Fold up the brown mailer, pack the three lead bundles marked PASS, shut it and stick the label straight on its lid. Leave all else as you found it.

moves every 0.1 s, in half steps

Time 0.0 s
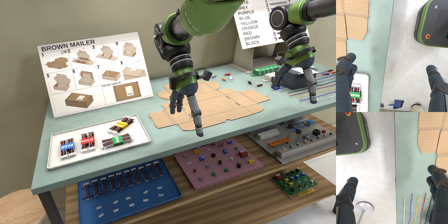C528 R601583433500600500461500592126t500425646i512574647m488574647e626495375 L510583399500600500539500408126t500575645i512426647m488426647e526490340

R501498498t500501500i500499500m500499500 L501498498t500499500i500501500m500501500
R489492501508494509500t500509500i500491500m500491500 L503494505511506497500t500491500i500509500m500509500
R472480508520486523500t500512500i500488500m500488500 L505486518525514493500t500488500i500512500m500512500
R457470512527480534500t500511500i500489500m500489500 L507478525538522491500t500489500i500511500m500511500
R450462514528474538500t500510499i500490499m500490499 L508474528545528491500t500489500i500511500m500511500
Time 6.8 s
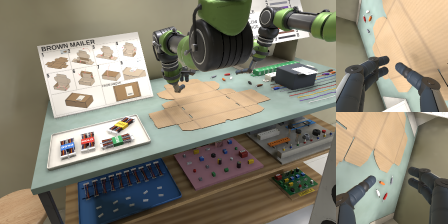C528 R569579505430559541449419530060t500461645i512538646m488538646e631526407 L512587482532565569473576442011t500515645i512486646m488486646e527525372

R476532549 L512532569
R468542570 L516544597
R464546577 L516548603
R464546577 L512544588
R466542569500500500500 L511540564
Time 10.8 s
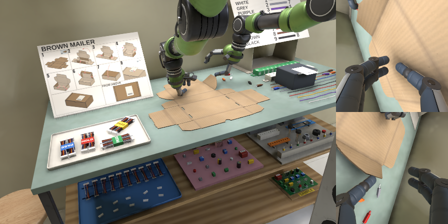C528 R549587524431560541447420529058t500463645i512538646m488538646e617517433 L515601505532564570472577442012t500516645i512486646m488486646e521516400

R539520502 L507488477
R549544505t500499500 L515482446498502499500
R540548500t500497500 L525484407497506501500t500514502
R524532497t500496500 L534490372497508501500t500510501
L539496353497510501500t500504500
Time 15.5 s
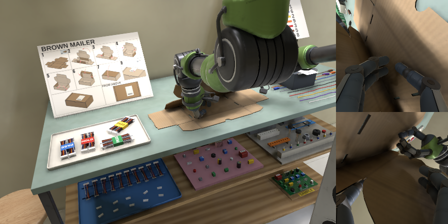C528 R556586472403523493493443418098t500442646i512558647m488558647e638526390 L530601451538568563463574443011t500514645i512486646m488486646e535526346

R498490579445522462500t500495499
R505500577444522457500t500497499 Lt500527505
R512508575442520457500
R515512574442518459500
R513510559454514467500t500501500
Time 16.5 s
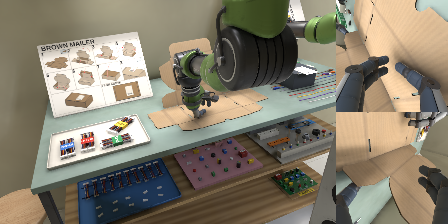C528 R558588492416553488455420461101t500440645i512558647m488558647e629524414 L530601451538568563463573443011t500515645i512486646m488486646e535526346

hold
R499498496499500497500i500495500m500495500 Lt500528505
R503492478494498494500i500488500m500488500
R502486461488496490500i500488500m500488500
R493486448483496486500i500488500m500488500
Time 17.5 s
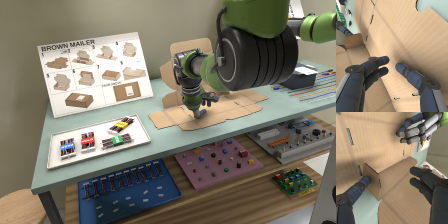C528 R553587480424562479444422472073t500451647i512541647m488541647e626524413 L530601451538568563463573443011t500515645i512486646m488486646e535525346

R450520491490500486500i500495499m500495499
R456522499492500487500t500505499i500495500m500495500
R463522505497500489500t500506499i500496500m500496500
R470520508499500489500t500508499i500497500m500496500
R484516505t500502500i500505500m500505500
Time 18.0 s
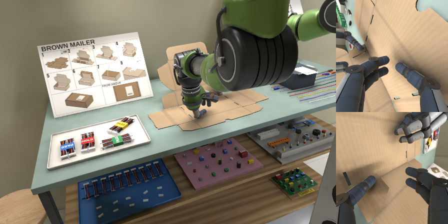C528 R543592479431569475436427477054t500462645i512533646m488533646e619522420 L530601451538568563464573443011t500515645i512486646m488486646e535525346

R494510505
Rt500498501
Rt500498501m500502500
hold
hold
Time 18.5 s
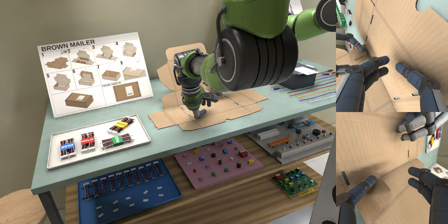C528 R543593479432569476435428477060t500461646i512538646m488538646e618521421 L530601451538568563464573443011t500515645i512486646m488486646e535525346

Rt500499500
R504500499
R523494494499500504500
R546486493500500506500 L502516494
R569480501503500511500 L500502494
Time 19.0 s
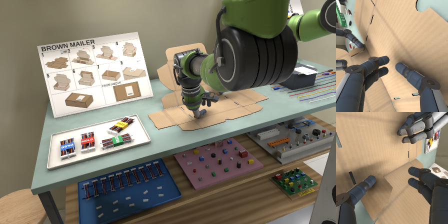C528 R547592479431568476436427477061t500460646i512538646m488538646e620522419 L530601451539568563464573443012t500515646i512486646m488486646e535525346

R580478504506506514500 L498490499498506499500
R577482488502526513500 L496488511498524499500
R566488462499548510500 L495488528500544500500t500523503
R554492439496564507500 L495492544500560500500t500518502
R545496428494572505500 L496498553500566500500t500513501
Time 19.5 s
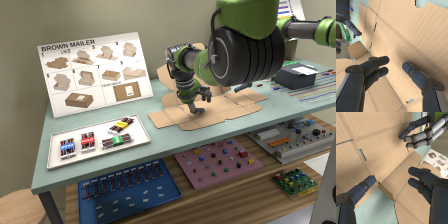C528 R561589475423563493438422490061t500460646i512538646m488538646e633526402 L530598454551568553453573451025t500528649i512486646m488486646e534526353

R531500422494572505500 L498504547500558500500t500508500
R514504414496570505500 L499512535500542500500t500504500
R494508404498566506500 L500520521502524501500t500501500
R480510395501564504500 L501526509502512501500t500499500
R471510390501564504500 L501530503t500499500
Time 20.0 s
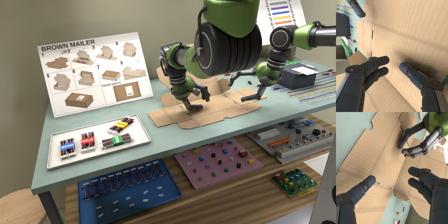C528 R562590455429561534444421525061t500460646i512538646m488538646e649524381 L529600461563568537441573466017t500521647i512486646m488486646e529526367

R469510390500562506500 L502530501t500501501
R469512390500562506500 L504526501t500503502
R473512399500558506500
R482508431501540504500
R490504465
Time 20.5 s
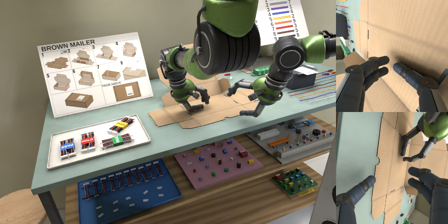C528 R557592436445558560460419543061t500460646i512538646m488538646e661523389 L529602461563568536440573467007t500511644i512486646m488486646e529526368

R497502489 L506510500t500513504
Lt500514504
Lt500515505
Lt500516505
R498508508 Lt500517505
R494522519 Lt500517505
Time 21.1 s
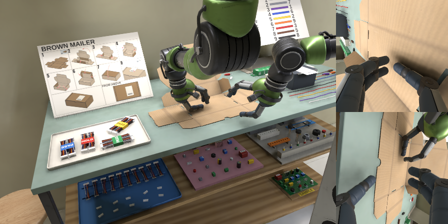C528 R556592435446558561461419543061t500460646i512538646m488538646e661523390 L529602461563568537440573467008t500511644i512486646m488486646e529526368

R491530529 Lt500518505
R488530532 Lt500519505
R488522532
R489512528 Lt500520505
R492492525 Lt500520505
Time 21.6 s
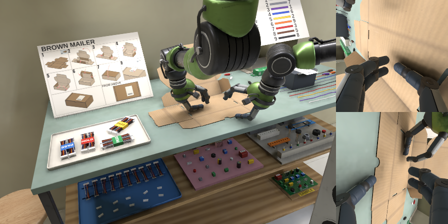C528 R554597441446558560461419543059t500462646i512538646m488538646e655524389 L529602461563568537441573467009t500512645i512486646m488486646e529526368

R494470519t500499500 Lt500521505
R493452521 Lt500521505
R490442524 L505514497498500499500t500522505
R485444533t500505499
R481450542505500504500 Lt500523505
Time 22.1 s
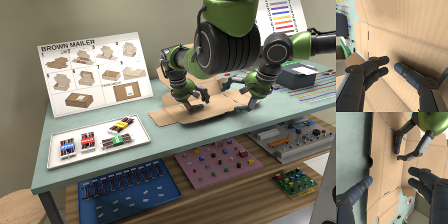C528 R553589446446559560461419544067t500454646i512538646m488538646e654524388 L529602462563568537440573467009t500512645i512486646m488486646e529526368

R478462550512496510500t500510499
R476476555518490516500t500511500 L504514493t500524505
R476490555521484521500t500511500
R477504554524482524500t500509500 Lt500523505
R481516548523482522500t500503501 Lt500523505
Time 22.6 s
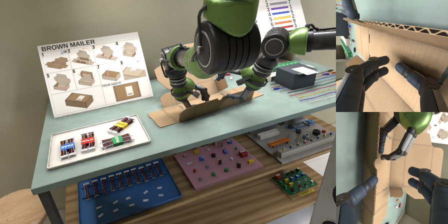C528 R549584455436548561466412534056t500465644i512538646m488538646e652524387 L529601462563568537440573467011t500514645i512486646m488486646e529526369

R485516541517484518500t500501501
R487516536511488512500t500499501
R487514534506490506500t500497501 Lt500524505
R508506521502488501500t500495501
R539492504499480496500t500494501
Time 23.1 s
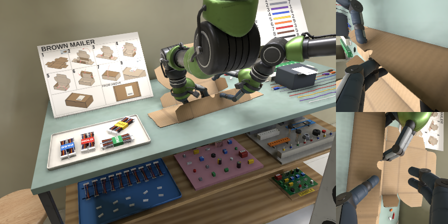C528 R547587462427538557470407524054t500467645i512538646m488538646e649525386 L529601462563568537440573467011t500514645i512486646m488486646e529526369

R566488489495470490500t500493501
R581496481492462485500t500494501 Lt500525505
R584508484493458483500
R585518491493456481500t500498500
R584524499493456481500
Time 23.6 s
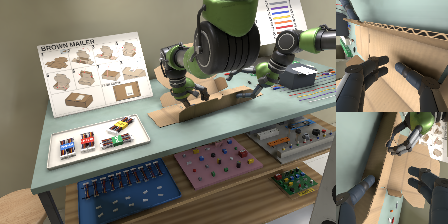C528 R562587460419548535456412518062t500459646i512538646m488538646e650523377 L529601462563568537440573467011t500514645i512486646m488486646e529526368

R584530505493456481500 Lt500525505
R569526507494464486500t500501499
R543516503
Rt500502499
Rt500501500 Lt500526505
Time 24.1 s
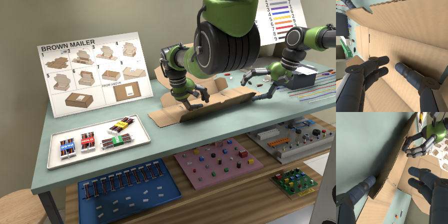C528 R574591460418555515446417510061t500460645i512538646m488538646e644524377 L529601462563568537440573467011t500514645i512486646m488486646e529526368

hold
hold
R497498518500486500500 L507516492t500531503i500495500m500495500
R493496536500470500500 L509514492t500542500i500486500m500486500
R485490548501460498500 L511512493t500548498i500479500m500479500
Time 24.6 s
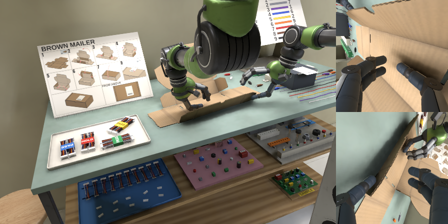C528 R574591463417556507445417505060t500461645i512538646m488538646e642525381 L530601462563568537440573467023t500519644i512479647m488479647e529526369

R477486547499458496500 L509512492t500550497i500480500m500480500
R462482541500456492500 L505514491t500549498
R446480531501458490500 L504516489
R434484517502458488500 L502518488t500545498
R428490503504460489500 L502518488t500544498
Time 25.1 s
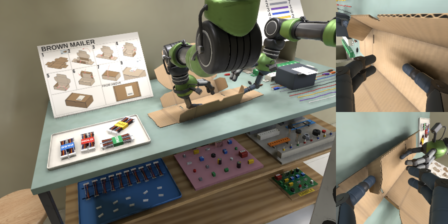C528 R567588470421560484442420488061t500460645i512538646m488538646e635526399 L531599463563568537440573467049t500528644i512462646m488462646e529526369

R430500489504462489500t500501500 L504518489
R436508478504466489500 L504516489
R446514473504472489500 L503516490t500542497
R457518470505478491500 L503516490
R468520469505484491500 L505514491
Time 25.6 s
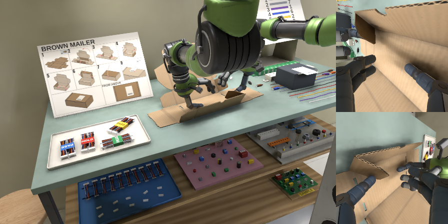C528 R554590465433567468440426471061t500460645i512538646m488538646e628525407 L532598464563568537441573467053t500533644i512462646m488462646e529526369

R477518474504490493500t500501500 L505514491
R485512481502494494500t500501500 L505514491
L505514491
hold
L503514490
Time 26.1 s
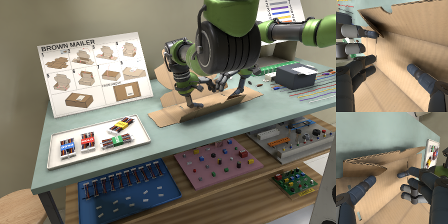C528 R552592462436569466439428468060t500461645i512538646m488538646e627525407 L533597464563568537440573467058t500537644i512462646m488462646e529526369

hold
Lt500534497
L502518488t500533497
R501498503
R511490518499502502500 Lt500532497
R525482535498506506500
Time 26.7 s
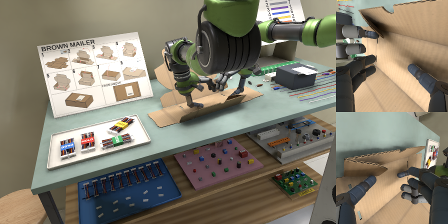C528 R552592463436569466439428468060t500462645i512538646m488538646e627525407 L533597464563568537440573467059t500539645i512462646m488462646e529526368

R549472545497514510500 Lt500531498
R565464546495518511500 L502516488
R558442543496516505500 L500500487
R532422539501510498500t500499500 L492484487t500530498
R484426524503504490500 L461478484505500497500
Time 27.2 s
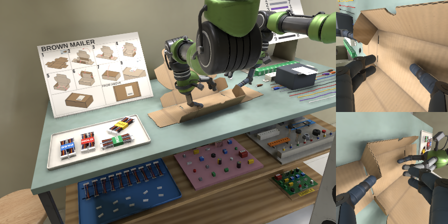C528 R562584472430565471440424475060t500461645i512538646m488538646e630526407 L533596464563568537440573467063t500543646i512462646m488462646e530526368

R443448507505500489500 L426476483511500497500t500523497
R414484494504500487500 L395478482518500497500t500515497
R405518487504500489500 L378480483522502496500t500507498
R419558490 L373482484524502497500t500498500
R440586492 L376484489524502497500t500485502
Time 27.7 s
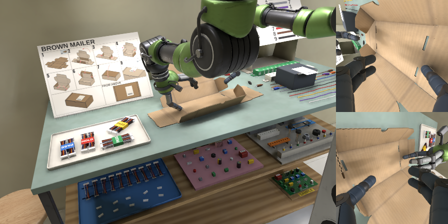C528 R547580473435572474433430474060t500461645i512538646m488538646e623524413 L512590461565562544442578476084t500563644i512462646m488462646e528526366

R459592496 L386494504523502499500t500479502
R471580497502500501500 L396506524523504501500t500481501
R484560497 L407522549522506503500t500488500
R492544500 L420530563522506505500
R499534497 L447524550515504505500
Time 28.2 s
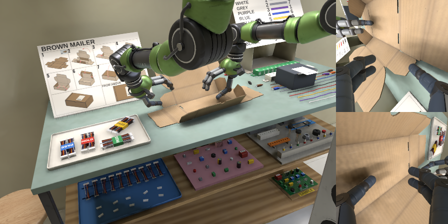C528 R541596472436572474433430473060t500461645i512538646m488538646e618522417 L491592467567553551442581492061t500540645i512462646m488462646e517523377

R501528498 L473512527
R503520497
hold
Rt500492501
Rt500489502
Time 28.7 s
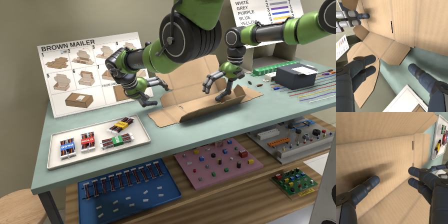C528 R542598473436572475433431473053t500468644i512538646m488538646e618522418 L487594471567553552441580495060t500540645i512462646m488462646e513522381

Rt500487502
Rt500486502
Rt500484502
Rt500483502
Rt500482502 L500502500
Rt500480502
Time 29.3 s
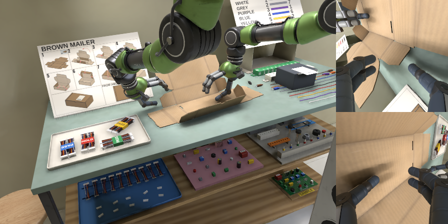C528 R541598473436573475433431473054t500467644i512538646m488538646e618522418 L487594471567553552441580495060t500539645i512462646m488462646e513522381

Rt500479502
Rt500478502 L502500501
Rt500477501
Rt500477501
Rt500476501
Rt500475500 L515500507
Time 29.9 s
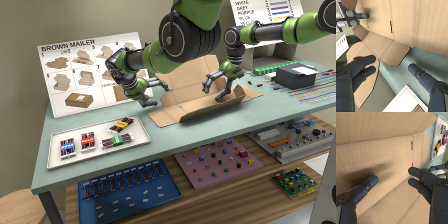C528 R541598473436573475433431473055t500466645i512538646m488538646e618522418 L487594471567553552441580495060t500540645i512462646m488462646e513522381

Rt500474500 L538498518
Rt500474500 L556492515498500499500
Rt500473500 L558480497494500498500
Rt500472499 L555470479488500498500
Rt500471499 L555466471482500498500
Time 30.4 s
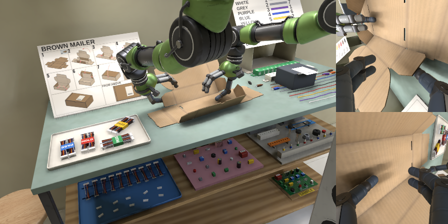C528 R541598473436573475433431473056t500465645i512538646m488538646e618522418 L498591471567555550441580491061t500540645i512462646m488462646e518523378

Rt500470499 L562470475475500499500
L569478488471498497500
L572490504471498499500
Rt500470498 L570502518475498500500t500498500
L563510528479500502500
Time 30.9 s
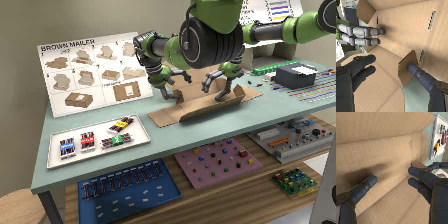C528 R541597473436573475433431473057t500464645i512538646m488538646e617522418 L512588470566563540441577475061t500540645i512462646m488462646e523524376

Rt500469498 L551516533480500502500
Rt500469498 L538520533484500503500
L530520532488500505500
Rt500468497 L519516525494500506500
hold
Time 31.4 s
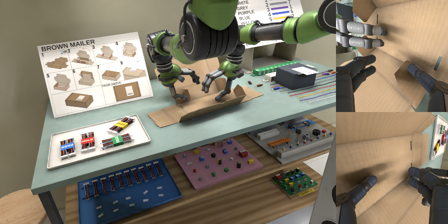C528 R541597473436573475433431473058t500463645i512538646m488538646e617522418 L518592476564569534439572468059t500539645i512462646m488462646e523522383

hold
Rt500467497
hold
hold
hold
hold
hold
Rt500467496 Lt500501500
hold
hold
Rt500467497
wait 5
Rt500468497
hold
hold
hold
Lt500501500
hold
Rt500469498
hold
L496496492501500498500
L482488476501500496500
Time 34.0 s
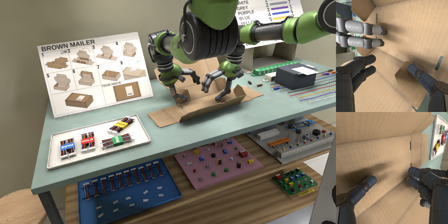C528 R540597473436572475433431473059t500462645i512538646m488538646e617522418 L518592476564569534439572468060t500539645i512462646m488462646e523522384

L463480459506500494500
L440476450513500493500
L432478437513492492500
L440486418509478490500
L454494400504466489500
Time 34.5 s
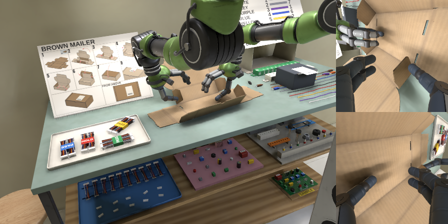C528 R540597473436572475433431473059t500462645i512538646m488538646e617522418 L507588464565563541444577470060t500540645i512462646m488462646e523525373

Rt500470498 L468502387502458488500
L481510385502456488500
L498520384503456490500
L516528390502456492500
L528534398504458495500
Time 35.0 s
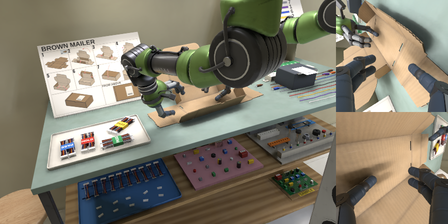C528 R540597473436572475433431473059t500462645i512538646m488538646e617522418 L503590440554558561462582457060t500540645i512462646m488462646e538526352

L529530421503466497500
L519520453503478499500
L508508482
R505520497
hold
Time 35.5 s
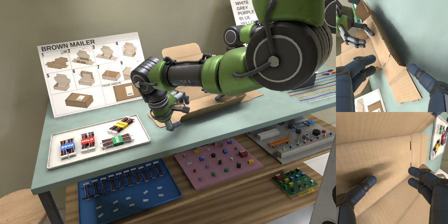C528 R540597473436572475433431473059t500462645i512538646m488538646e617522418 L507594430544556570470583453060t500540645i512462646m488462646e548524344

Rt500471498
Rt500471499
hold
L501502503
L501502504
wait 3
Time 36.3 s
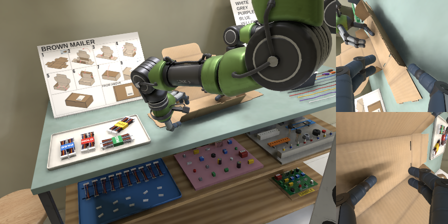C528 R540597473436573475433431473059t500462645i512538646m488538646e617522418 L507594430544556570470583453060t500540645i512462646m488462646e548524344

L526502512
L547500525500502500500
L543490536500514500500
L523478547498528499500
L509470559497540503500
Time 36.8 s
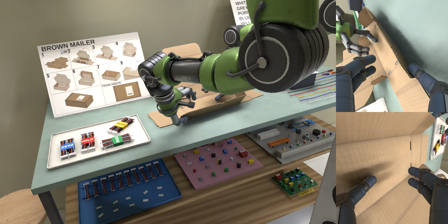C528 R540597472436572475433431473059t500462645i512538646m488538646e617522418 L513592436551556566465583456061t500540645i512462646m488462646e545524343

L506468567494544505500t500499500
L520474569491546508500
L536482566491546508500
L551496558493542510500t500498500
L559506548493538510500
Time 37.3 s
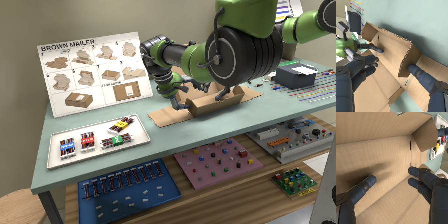C528 R540597473436573475433431473059t500462645i512538646m488538646e617522418 L519588449565563543448578465060t500539645i512462646m488462646e534526355

L559514533495532511500
Rt500470498 L556520522495526511500
L547522510495520509500
L539520502495514509500
L525514500
